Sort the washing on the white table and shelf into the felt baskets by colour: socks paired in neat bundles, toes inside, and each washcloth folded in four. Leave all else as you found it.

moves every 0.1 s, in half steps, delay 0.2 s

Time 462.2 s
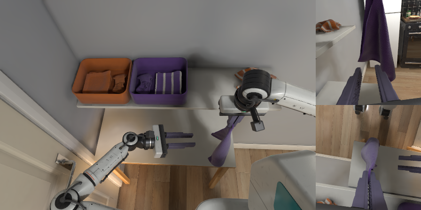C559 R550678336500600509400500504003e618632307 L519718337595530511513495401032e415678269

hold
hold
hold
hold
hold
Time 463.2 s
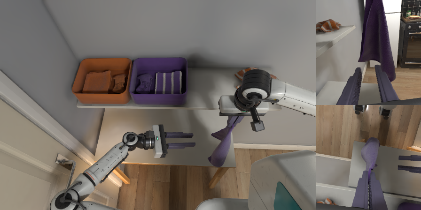C559 R550678336500600509400500504003e618632307 L519718337595530511513495401032e415678269

hold
hold
hold
hold
hold
hold
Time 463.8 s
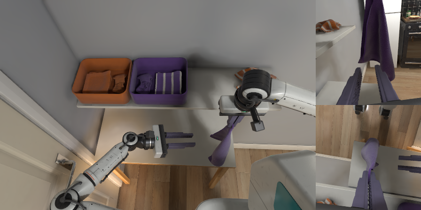C559 R550678336500600509400500504003e618632307 L519718337595530511513495401032e415678269

hold
hold
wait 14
R500500500500494500500
R497500501500488500500
R495500502500484500500
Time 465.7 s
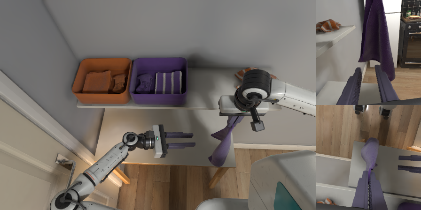C559 R550678336500600509400500502003e619632307 L519718337595530511513495401032e415678269

R493500501500482500500
R495500502500480500500
R495500502500480500500
R495500502500480500500
R495500502500480500500
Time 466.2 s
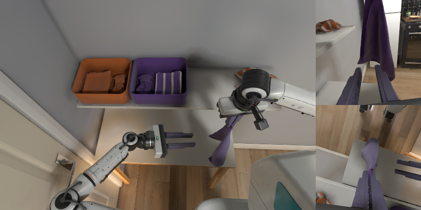C559 R548679336498600509401500485003e618633308 L519718337595530511513495401032e415678269

R495498502500480500500
R495498502500480500500e498498499
R494500499500480500500
R494500499500480500500
R495500502500482500500
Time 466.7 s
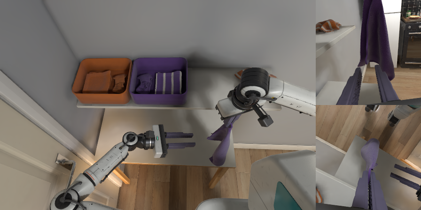C559 R547678336497600508406500466003e617634308 L519718337595530511513495401032e415678269

R495500502500484500500
R496500500500488500500
R498500499500492500500
R500500500500494500500
hold
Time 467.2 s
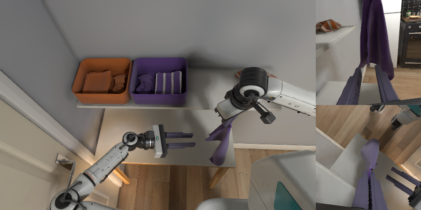C559 R546678337496600508411500454003e616635309 L519718337595530511513495401032e415678269

hold
hold
hold
hold
hold
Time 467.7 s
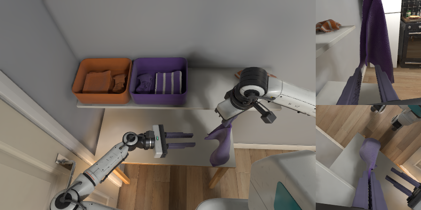C559 R546678337496600507412500453003e616635309 L519718337595530511513495401032e415678269

hold
hold
hold
hold
hold
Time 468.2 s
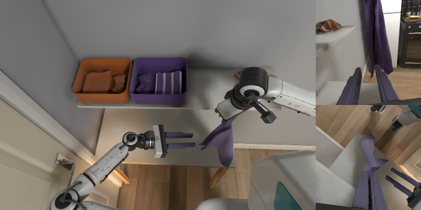C559 R546678337496600508412500453003e616635309 L519718337595530511513495401032e415678269

hold
hold
hold
hold
hold
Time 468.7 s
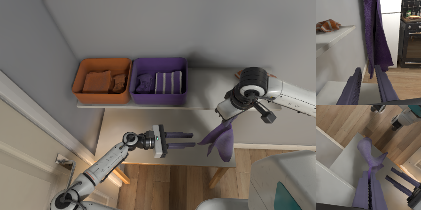C559 R546678337496600508412500453003e616635309 L519718337595530511513495401032e415678269

hold
hold
hold
hold
hold
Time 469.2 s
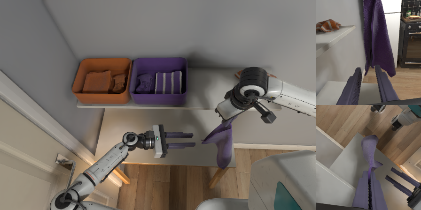C559 R546678337496600508412500453003e616635309 L519718337595530511513495401032e415678269

hold
hold
hold
hold
hold
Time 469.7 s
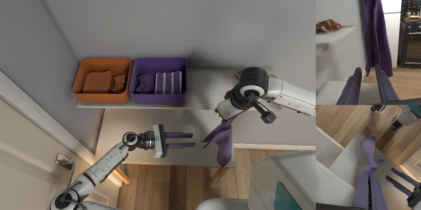C559 R546678337496600508412500453003e616635309 L519718337595530511513495401032e415678269

hold
hold
hold
hold
hold
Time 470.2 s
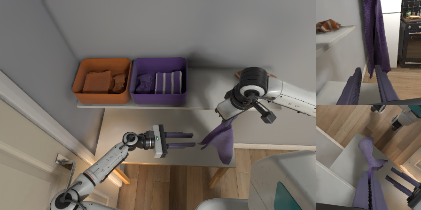C559 R546678337496600508412500453003e616635309 L519718337595530511513495401032e415678269

hold
hold
hold
hold
hold
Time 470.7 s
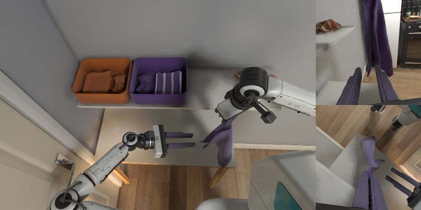C559 R546678337496600508412500453003e616635309 L519718337595530511513495401032e415678269

hold
hold
hold
hold
hold
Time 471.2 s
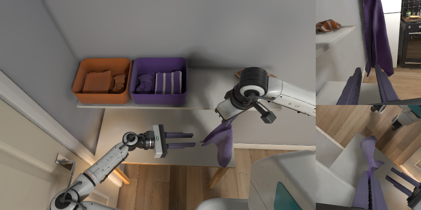C559 R546678337496600508412500453003e616635309 L519718337595530511513495401032e415678269

hold
hold
hold
hold
hold
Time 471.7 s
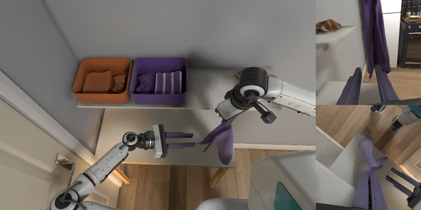C559 R546678337496600508412500453003e616635309 L519718337595530511513495401032e415678269

hold
hold
hold
hold
hold
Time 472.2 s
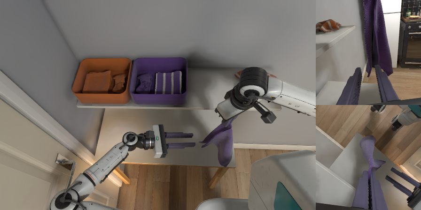C559 R546678337496600508412500453003e616635309 L519718337595530511513495401032e415678269

hold
hold
hold
hold
hold
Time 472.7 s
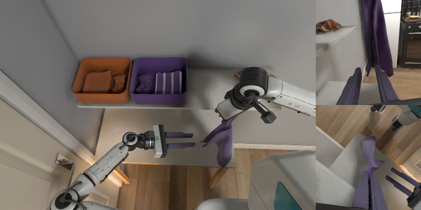C559 R546678337496600508412500453003e616635309 L519718337595530511513495401032e415678269

hold
hold
hold
hold
hold
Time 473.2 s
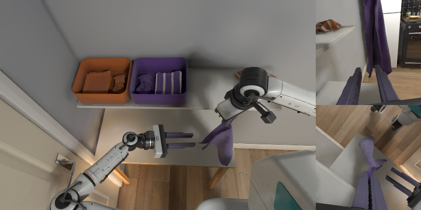C559 R546678337496600508412500453003e616635309 L519718337595530511513495401032e415678269

hold
hold
hold
hold
hold
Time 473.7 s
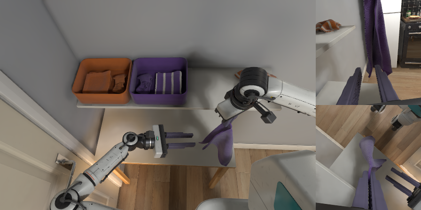C559 R546678337496600508412500453003e616635309 L519718337595530511513495401032e415678269

hold
hold
hold
hold
hold
hold
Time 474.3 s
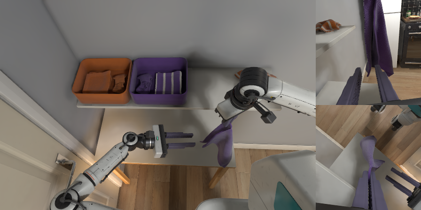C559 R546678337496600508412500453003e616635309 L519718337595530511513495401032e415678269

hold
hold
hold
hold
hold
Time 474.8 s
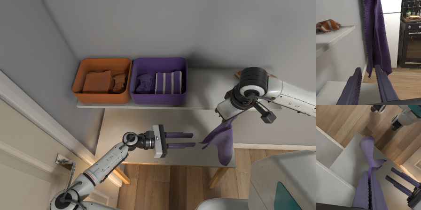C559 R546678337496600508412500453003e616635309 L519718337595530511513495401032e415678269

hold
hold
hold
hold
hold
hold
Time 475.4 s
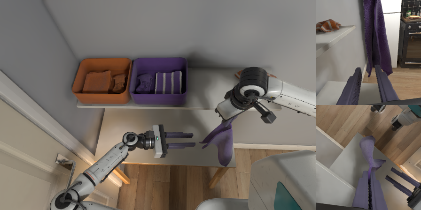C559 R546678337496600508412500453003e616635309 L519718337595530511513495401032e415678269

hold
hold
hold
hold
hold
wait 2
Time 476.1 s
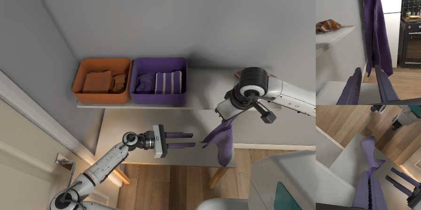C559 R546678337496600508412500453003e616635309 L519718337595530511513495401032e415678269

hold
hold
hold
hold
L502502492500494500500
L504504482500490500497
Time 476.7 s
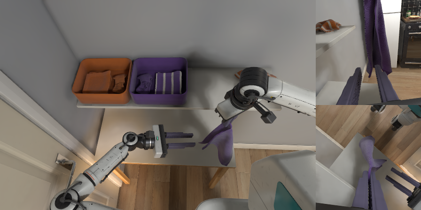C559 R546678337496600508412500453003e616635309 L519718337595530511513495401032e415678269

L505504476500486500500
L506504474500484500500
L506504474500484500500
L506504474500486500500
L506504478499488502500
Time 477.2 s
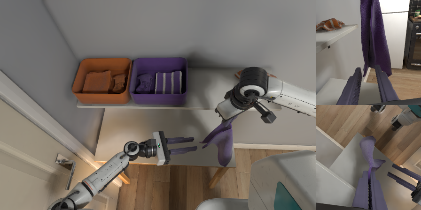C559 R546678337496600507412500453003e616635309 L521719331593530522525495403029e413677259

L504504482499490502500
hold
hold
L500500500
hold
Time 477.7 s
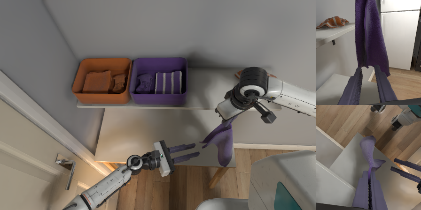C559 R546678337496600508412500453003e616635309 L522720327590531530534495406029e412676254

hold
hold
hold
hold
hold
hold
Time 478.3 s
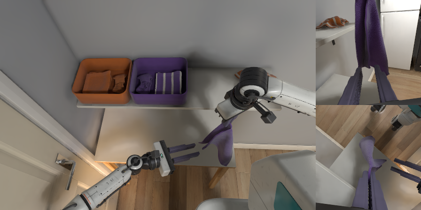C559 R546678337496600508412500453003e616635309 L522720327590531530533494406029e412676254

hold
hold
hold
hold
hold
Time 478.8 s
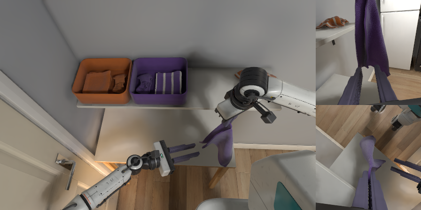C559 R546678337496600508412500453003e616635309 L522720327590531530533494406029e412676254

L512504503500500500497
L522508509500500500496
L530510512
L533510514
L534510512
L534512512500498500496
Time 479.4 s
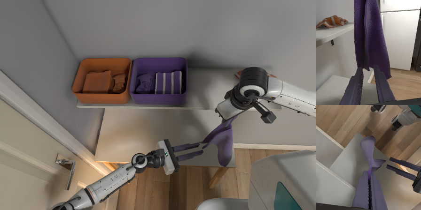C559 R546678337496600508412500453003e616635309 L528722329590531530533494406025e413678262

L528510511
L522508509
hold
hold
L500498500
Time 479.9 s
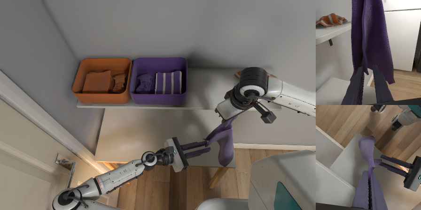C559 R546678337496600508412500453003e616635309 L535724332590531530534494406021e415680271

hold
hold
hold
hold
hold
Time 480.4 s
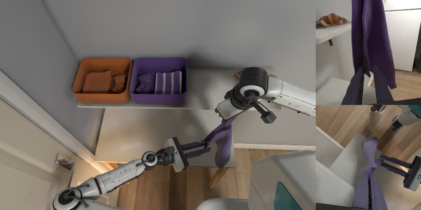C559 R546678337496600507412500453003e616635309 L535724332590531531534494406021e415680271

L500500500500500500492
hold
hold
hold
hold
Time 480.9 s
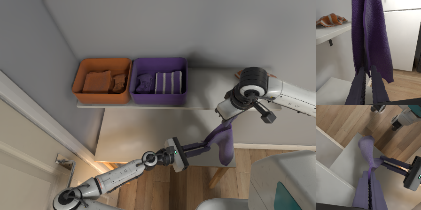C559 R546678337496600507412500453003e616635309 L535724332590531531534494406013e415680271

hold
hold
hold
hold
hold
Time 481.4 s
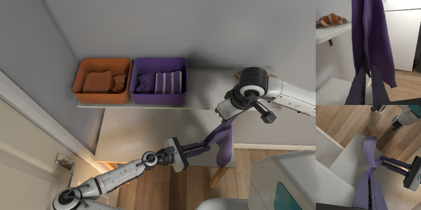C559 R546678337496600508412500453003e616635309 L535724332590531531534494406013e415680271

hold
hold
hold
hold
hold
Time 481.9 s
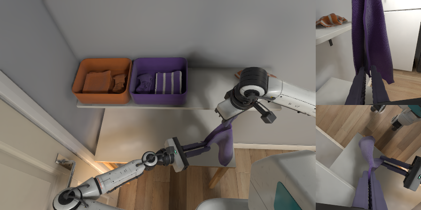C559 R546678337496600508412500453003e616635309 L535724332590531531534494406013e415680271

hold
hold
hold
hold
hold
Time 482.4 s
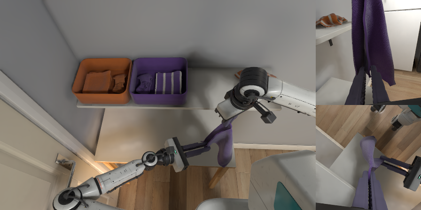C559 R546678337496600508412500453003e616635309 L535724332590531531534494406013e415680271

hold
hold
hold
hold
hold
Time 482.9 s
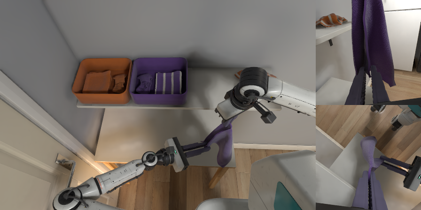C559 R546678337496600508412500453003e616635309 L535724332590531531534494406013e415680271

hold
hold
hold
hold
hold
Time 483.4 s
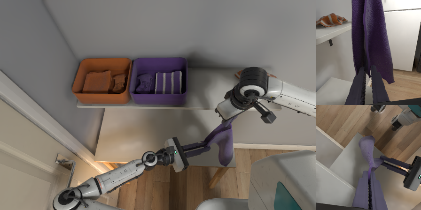C559 R546678337496600508412500453003e616635309 L535724332590531531534494406013e415680271

hold
hold
hold
hold
hold
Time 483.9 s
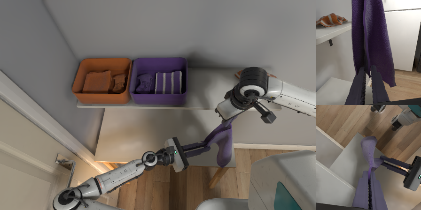C559 R546678337496600508412500453003e616635309 L535724332590531531534494406013e415680271

hold
hold
hold
hold
hold
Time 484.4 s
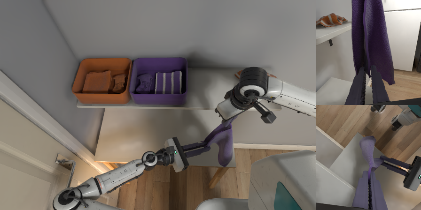C559 R546678337496600508412500453003e616635309 L535724332590531531534494406013e415680271

hold
hold
hold
hold
hold
hold
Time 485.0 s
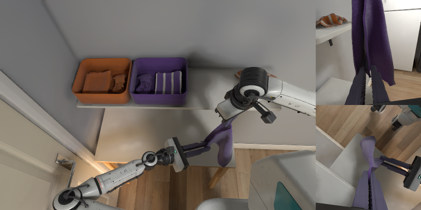C559 R546678337496600508412500453003e616635309 L535724332590531531534494406013e415680271

hold
hold
hold
hold
hold
hold
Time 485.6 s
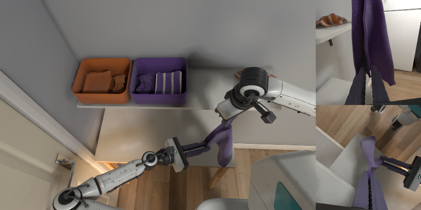C559 R546678337496600508412500453003e616635309 L535724332590531531534494406013e415680271

hold
hold
L500500500500500500497
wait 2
L500500500500500500497
hold
